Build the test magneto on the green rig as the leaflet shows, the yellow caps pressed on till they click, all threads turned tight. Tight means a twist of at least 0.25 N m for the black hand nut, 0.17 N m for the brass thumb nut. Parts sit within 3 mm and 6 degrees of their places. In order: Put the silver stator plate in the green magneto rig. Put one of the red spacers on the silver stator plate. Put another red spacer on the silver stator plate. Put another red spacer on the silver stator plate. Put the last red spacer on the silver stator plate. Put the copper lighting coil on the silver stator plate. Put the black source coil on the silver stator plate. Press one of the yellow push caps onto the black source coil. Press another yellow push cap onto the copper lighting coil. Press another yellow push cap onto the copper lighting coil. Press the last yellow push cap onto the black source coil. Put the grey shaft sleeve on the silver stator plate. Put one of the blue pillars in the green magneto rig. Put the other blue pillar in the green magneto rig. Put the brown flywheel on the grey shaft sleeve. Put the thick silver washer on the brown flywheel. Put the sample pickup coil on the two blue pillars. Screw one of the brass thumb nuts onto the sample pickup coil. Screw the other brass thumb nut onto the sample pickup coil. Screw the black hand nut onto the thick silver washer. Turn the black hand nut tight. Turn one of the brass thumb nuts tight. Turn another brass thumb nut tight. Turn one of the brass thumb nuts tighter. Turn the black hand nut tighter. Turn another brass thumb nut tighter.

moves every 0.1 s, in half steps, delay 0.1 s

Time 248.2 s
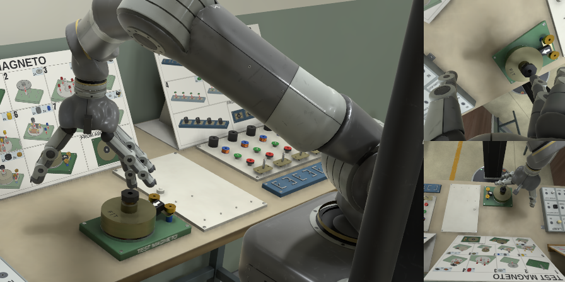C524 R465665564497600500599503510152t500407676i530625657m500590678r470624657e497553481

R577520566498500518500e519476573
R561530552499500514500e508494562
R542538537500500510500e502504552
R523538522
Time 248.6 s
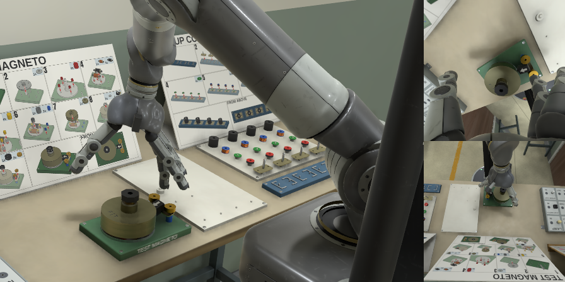C524 R479670577484599498598516510152t500407676i530625657m500590678r470624657e499551496

R511532507
R502516500502502500500
R500504500
R502498500500500500500
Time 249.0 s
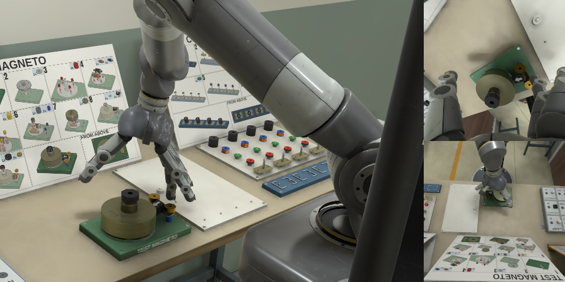C524 R481676579482598498598518510152t500407676i530625657m500590678r470624657e498552498

R500500500
R498504500
R498518500
R500530498
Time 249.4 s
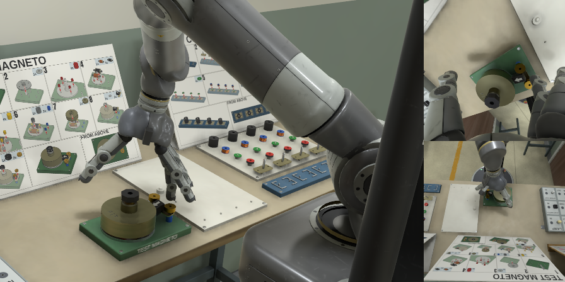C524 R481676579483598498598518510152t500407676i530625657m500590678r470624657e498553499

R502528490
R507514481
R512504478
R514502477
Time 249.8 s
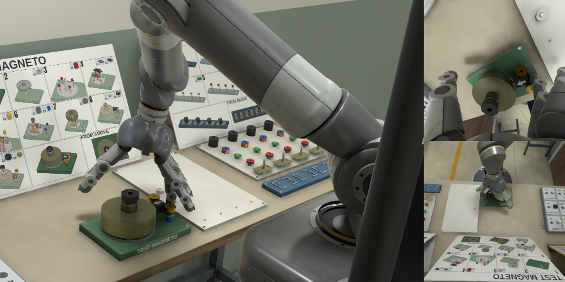C524 R482681577483598499598517511152t500407676i530625657m500590679r470624657e497554498

R511502472m500501499
R505502470
R498500473
R491500477m500491504
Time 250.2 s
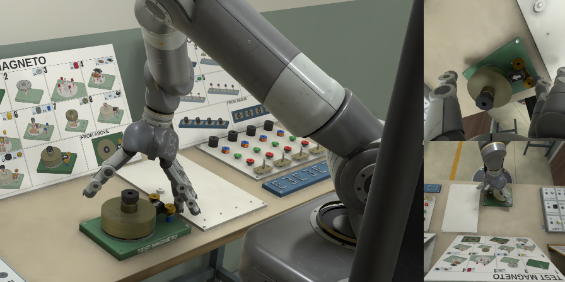C524 R485681573483598499598517512152t500407676i530625657m500598675r470624657e498552496

R484500482m500489505
R477498486m500487506
R474498498m500484506
R472498505m500482507
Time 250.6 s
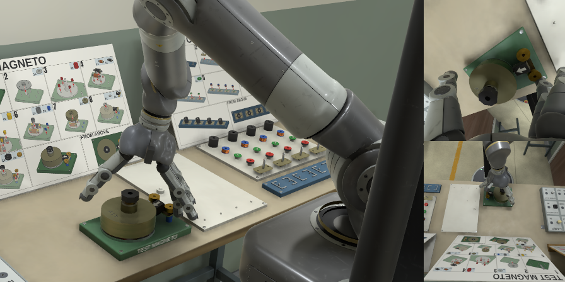C524 R482681569483599498598517509152t500407676i530625657m500600674r470624657e497553493

R472492505m500479508
R473484500m500476510
R483474502m500479508
R499468506m500499501
